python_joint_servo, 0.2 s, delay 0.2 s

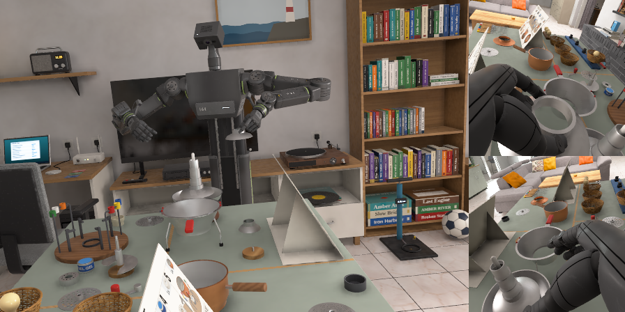R joints 19 58 -13 114 92 -54 34, 487 -197 1101, -11 78 -61, 99 15 0, 81, tips 13 -10 103, 18 89 104, 3 90 105, -11 90 102, -24 88 86. L joints 42 79 -57 139 28 -39 121, 459 169 1095, 27 -75 -60, -94 -34 0, 27, tips 12 -17 104, 13 -75 106, 5 -38 52, -9 -36 47, -18 -35 43. Torso joints 806. Base. Camera 2157 476 1348, -96 -19 -20, -18 98 -8
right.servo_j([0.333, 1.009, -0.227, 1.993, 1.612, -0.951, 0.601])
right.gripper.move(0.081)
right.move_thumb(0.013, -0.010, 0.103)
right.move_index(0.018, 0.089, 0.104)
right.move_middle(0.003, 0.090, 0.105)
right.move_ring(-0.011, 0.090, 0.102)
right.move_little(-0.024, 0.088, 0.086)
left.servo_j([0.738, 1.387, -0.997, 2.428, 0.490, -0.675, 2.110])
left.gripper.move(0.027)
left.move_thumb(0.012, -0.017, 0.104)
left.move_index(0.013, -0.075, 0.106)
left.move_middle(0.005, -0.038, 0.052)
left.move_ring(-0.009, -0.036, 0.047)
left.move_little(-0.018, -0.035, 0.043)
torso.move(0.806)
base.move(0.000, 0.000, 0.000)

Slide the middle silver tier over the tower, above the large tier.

right.servo_j([0.333, 1.009, -0.228, 1.996, 1.609, -0.950, 0.605])
left.servo_j([0.737, 1.392, -0.996, 2.429, 0.489, -0.670, 2.112])
left.gripper.move(0.012)
left.move_thumb(0.014, -0.029, 0.102)
left.move_index(0.013, -0.063, 0.106)
left.move_little(-0.018, -0.035, 0.042)
base.move(0.027, -0.054, 0.020)
